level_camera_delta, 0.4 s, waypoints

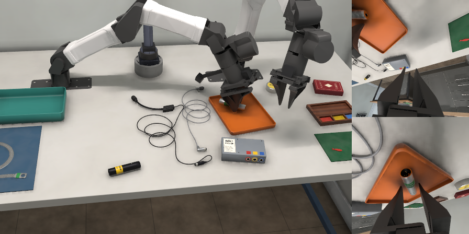R 221 800 1101, 50 85 -16, 40 -6 92, 40. L 332 692 968, -21 92 -33, 83 -1 -55, 24. Camera 819, 2 61 79, 100 -4 0

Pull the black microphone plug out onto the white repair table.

R496494500500500501499 L500500500500501499499
